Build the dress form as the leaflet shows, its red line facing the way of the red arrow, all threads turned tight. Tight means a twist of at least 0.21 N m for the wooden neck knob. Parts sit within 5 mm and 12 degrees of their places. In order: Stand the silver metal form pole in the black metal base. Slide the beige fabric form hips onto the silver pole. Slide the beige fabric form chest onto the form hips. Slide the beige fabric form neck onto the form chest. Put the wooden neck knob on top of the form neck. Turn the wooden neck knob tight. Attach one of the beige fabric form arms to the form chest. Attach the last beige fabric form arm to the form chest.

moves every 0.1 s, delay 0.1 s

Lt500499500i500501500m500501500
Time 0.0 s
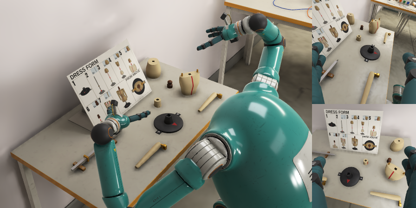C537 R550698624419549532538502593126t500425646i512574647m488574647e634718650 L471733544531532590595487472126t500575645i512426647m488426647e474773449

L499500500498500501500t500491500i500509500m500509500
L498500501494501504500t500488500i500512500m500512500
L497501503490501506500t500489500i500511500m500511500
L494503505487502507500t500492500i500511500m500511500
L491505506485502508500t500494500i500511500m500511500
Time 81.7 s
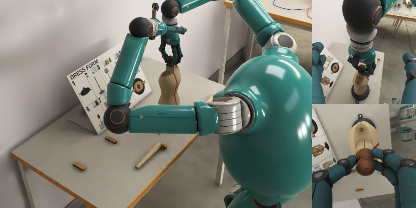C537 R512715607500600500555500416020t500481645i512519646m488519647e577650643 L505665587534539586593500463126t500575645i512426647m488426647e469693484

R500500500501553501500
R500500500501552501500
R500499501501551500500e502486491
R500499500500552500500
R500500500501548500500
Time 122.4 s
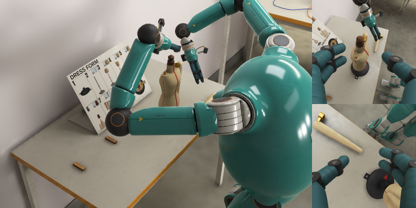C537 R548759639532589468501466406049t500466645i512533647m488533647e595671659 L507686583527562574594500466059t500539645i512462647m488463646e470699488

R508515500505484507500
R508516500505483507500
R508516500505483507500
R508516500504483507500
R508517500503483507500
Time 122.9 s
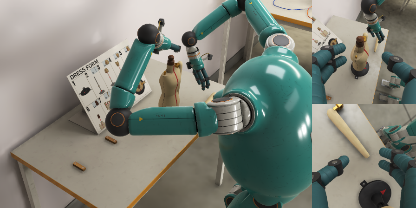C537 R553768640526596489538479410049t500466645i512533647m488533647e599671661 L507686583527562574594500466059t500539645i512462647m488463646e470699488

R508517500503483507500e505501501
R508517500503483507500
R507517500503483508500
R507518501502483508500 L500501500
R506517501501484507500
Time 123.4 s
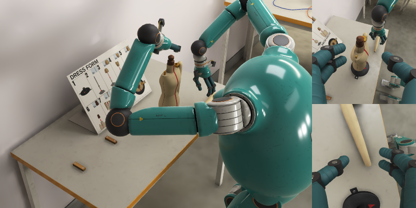C537 R557777640516599500565490424049t500466645i512533647m488533647e601672661 L507686583527562574594500466059t500539645i512462647m488463646e470699488

R505516501501485507500
R503513500500488506500
R501508500500491505500
R501504500
hold
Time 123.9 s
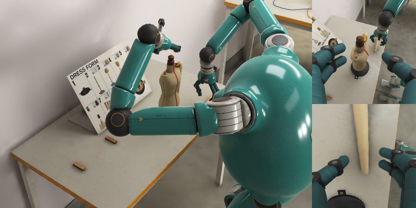C537 R558784640503600504582500443049t500466645i512533647m488533647e606676663 L507686583527562574594500466059t500539645i512462647m488463646e470699488

hold
R499510501t500504500i500496500m500496500
R499519502t500505500i500495500m500495500
R500521501i500495500m500495500e489511500
R500518500t500505500i500495500m500495500e490508500
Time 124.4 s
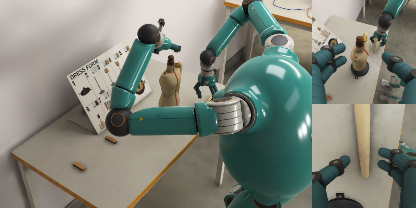C537 R558789641503600504582500443044t500469645i512530647m488530647e604679663 L507686583527562574594500466059t500539645i512462647m488463646e470699488

R500516500t500505500i500495500m500495500
R500512500t500505500i500495500m500495500
R499506501t500505500i500495500m500495500
Rt500505500i500495500m500495500
Rt500505500i500495500m500495500
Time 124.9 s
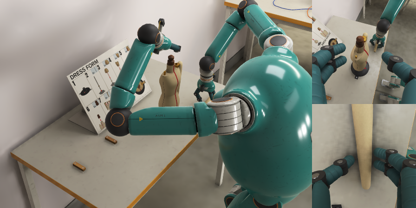C537 R558796641503600504582500443030t500476645i512523647m488523647e601683663 L507686583527562574594500466059t500539645i512462647m488463646e470699489

Rt500504500i500495500m500495500
Rt500504500i500494500m500495500
Rt500499500i500499500m500495500
Rt500499500m500498500
Rt500509497i500492497m500494498
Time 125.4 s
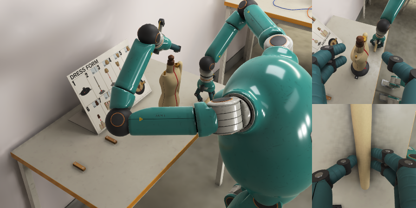C537 R558796641503600504582500443020t500480646i512518647m488517647e601683663 L507686583527562574594500466059t500539645i512462647m488463646e470699488

Rt500519492i500485494m500489495
Rt500525489i500481493m500483493
R500498500t500523489
R500487500t500522490i500481493 L497502499500500497500
R500474498500499500500i500481492 L494506497499499493500
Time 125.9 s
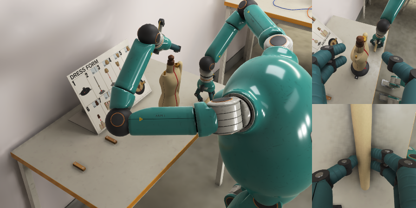C537 R558796641503600504582500443017t500483645i512517647m488516646e601683663 L507686583527562574594500466059t500539645i512462647m488463646e470699488

R497465490502496498500 L490511495498499489500
R494460479505493496500e489477494 L488514493497500487500
R490461470507488495500e474477490 L488517493497502486500
R488463465507486494500e466479487 L490518493497502485500
R488466462507485494500e460480483 L493518493496502485500
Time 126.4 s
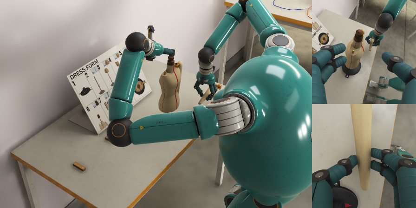C537 R556778633506599511588500453017t500483645i512517647m488516646e599672661 L503691580539558572592480466059t500539645i512462647m488463646e471708483

R488467461507484495500e458481479 L495517493496503486500
R487467460506483495500e458478474 L497517494496503486500
R487468460505483495500 L498516495496503486500
R486468460505483496500 L499515495495504486500
R487470460504483496500 L500517495495504485500
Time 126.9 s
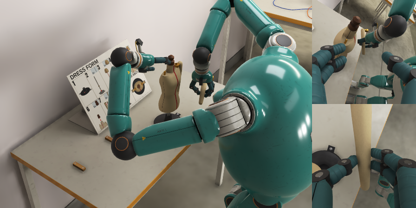C537 R549759612509596525598496481017t500483645i512517647m488516646e577660648 L500700577557549566581454464059t500539645i512462647m488463646e474718480

R487469460504483496500 L502515496495503486500
R487469461503483497500 L503514496495503486500
R487470461503482498500e479480464 L504514496495504486500
R487471463503482498500e484479466 L504513497496504486500
R488472465502482499500e489482469 L505512498495504486500
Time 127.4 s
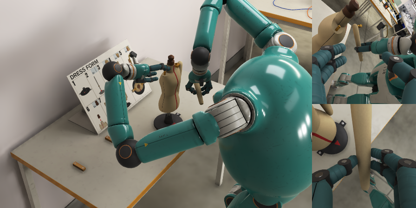C537 R542742590505594535599490513017t500483645i512517647m488516646e562650630 L502708574573537557563431464059t500539645i512462647m488463646e477727480

R488472467502482500500 L506510498495504486500
R490476470502482500500 L507512499495504486500
R491477472502482501500 L508510500495504487500
R492481477501483501500 L508508501495504487500
R494485482501484501500 L508506501496503488500
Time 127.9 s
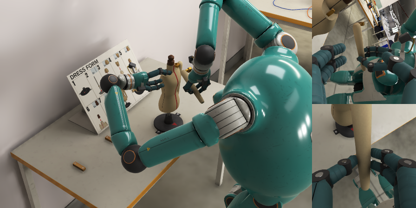C537 R536728572492592539588489545017t500483645i512517647m488516646e558642614 L505714573585521548539414467059t500539645i512462647m488463646e481735482

R496490489501487502500 L507504502497503491500
R498495495501491502500 L505503502497502494500
R500499499500495501500 L503501501498501497500
hold
R500500500500500500500
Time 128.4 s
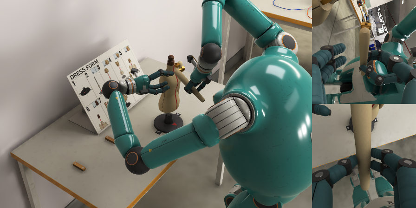C537 R534723567482591538577490563017t500483645i512517647m488516646e558639611 L508716574589510544524407471059t500539645i512462647m488463646e483738484

hold
L501500501t500496500i500504500m500504500
L507500504500499500500t500495500i500505500m500505500
L515500507i500505500m500505500
L519501508499498500500t500495500i500505500m500505500
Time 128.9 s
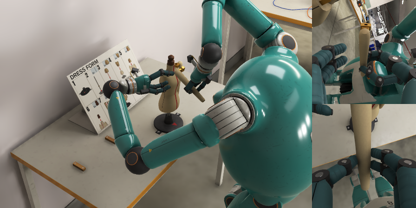C537 R534723567482591538577490563017t500483645i512517647m488516646e558639611 L510716575589510544524407471054t500536645i512465647m488465646e484739485

L519501509t500495500i500505500m500505500
L515501508i500505500m500505500
L512501506t500496500i500506500m500505500
L511501505t500496500i500506500m500505500
L509501504499499500500t500496500i500506500m500505500
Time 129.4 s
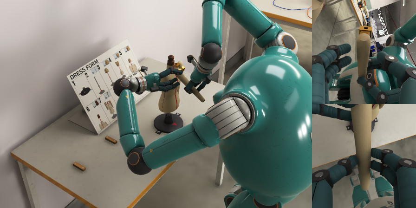C537 R534723567482591537577490563017t500483645i512517647m488516646e558639611 L518717579588510545525407472041t500530645i512472647m488472647e485741486

L505500503t500496500i500506500m500505500
L502500501t500496500i500506500m500505500
Lt500496500i500506500m500505500
Lt500496500i500506500m500505500
Lt500496500i500506499m500505500
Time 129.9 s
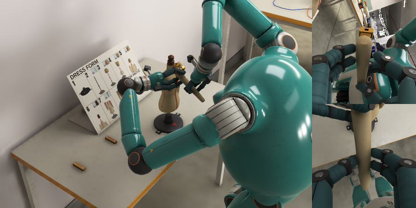C537 R534723567482591537577490563017t500483645i512517647m488516646e558639611 L521717580588511546525407474026t500523645i512480647m488479647e486741487

Lt500496500i500501499m500505500
Lt500497499i500504499m500503499
Lt500488495i500511496m500509496
Lt500480491i500518493m500516493
Lt500478490i500518492m500517493
Rt500516493i500486495m500487495 Li500518492m500517493
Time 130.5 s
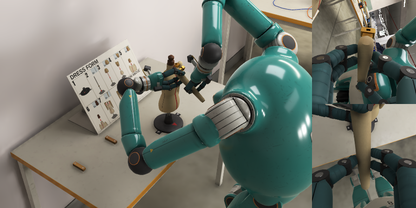C537 R534723567481591538577490563017t500483645i512517646m488516646e558639611 L521717580588511546525407474018t500519644i512484646m488483646e486741487

R500499499t500506498i500495498m500496498 Li500518493
R500497499t500499500i500501500m500501500
R501496499t500498500i500502500m500502500
R501496499t500497500i500503500m500503500
R501496498t500497500i500504500m500504500
R501496498t500488500i500512500m500512500 L500500500501500500500
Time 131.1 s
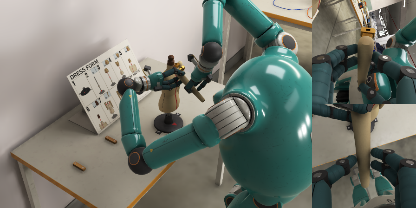C537 R535721566481591537577490563023t500479645i512520647m488519646e559638611 L521717580588511546525407474018t500519644i512485646m488483646e486741487

R501494497t500482500i500518500m500518500 L499500500503499503500
R502491496t500486500 L497500500506499507500
R503485494t500492500 L494499500509498511500
R504481492m500504500e508488495 L491499500511497513500
R504476492499498502500e512486496 L489499500512497513500
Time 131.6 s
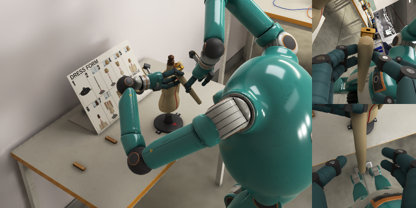C537 R536716564481591537577490563058t500462645i512537647m488537646e560636610 L519717580585516550537414465018t500519644i512485646m488483646e485741486

R503473493499496504500e515485500 L488500501512497514500
R502474501499494506500 L486501502512496514500
R500475509500492508500 L485501502512496514500
R499475514501492509500 L485502503511496514500
R499474516502492509500 L485501504512496514500
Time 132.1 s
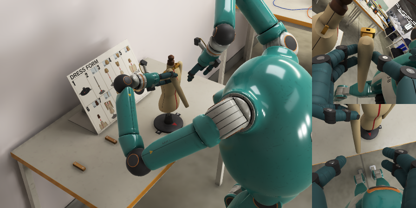C537 R536702564468588534571499570059t500461645i512538647m488537647e569629613 L512717581576526560560436451018t500519644i512485646m488483646e484739483

R501474517503492509500 L486502504512496514500
R503473518505492509500 L486503505511496514500
R504472518506493509500 L486504506511496515500
R504472516506494508500 L487505507512496515500
R505473515507494508500e528494512 L488507509512496514500
